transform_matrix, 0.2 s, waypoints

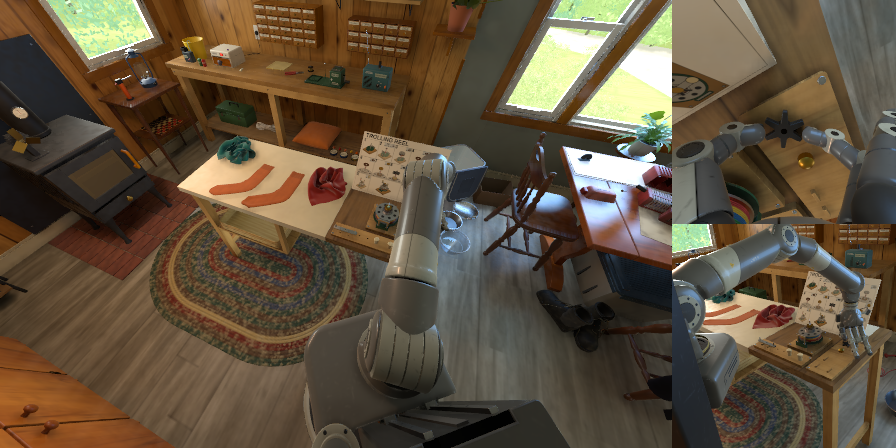R 605 -456 10, 0 1 -100, -93 -37 -1, 45, tips 0 -35 158, 30 123 158, 0 33 160, -30 123 159. Base. Camera 12 137 894, 59 -16 -79, -26 -97 0
matrix: 0.366 -0.930 0.004 0.605 -0.930 -0.366 0.006 -0.456 -0.004 -0.005 -1.000 0.010; gripper: 0.045; thumb: 0.000 -0.035 0.158; index: 0.030 0.123 0.158; middle: 0.000 0.033 0.160; ring: -0.030 0.123 0.159
base: 0.000 0.000 0.000

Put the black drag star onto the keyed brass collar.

matrix: 0.374 -0.927 -0.007 0.606 -0.927 -0.374 -0.001 -0.456 -0.002 0.006 -1.000 0.010; gripper: 0.031; thumb: 0.000 -0.028 0.158; index: 0.030 0.124 0.157; middle: 0.000 0.025 0.160; ring: -0.030 0.125 0.156
base: 0.000 0.000 0.001
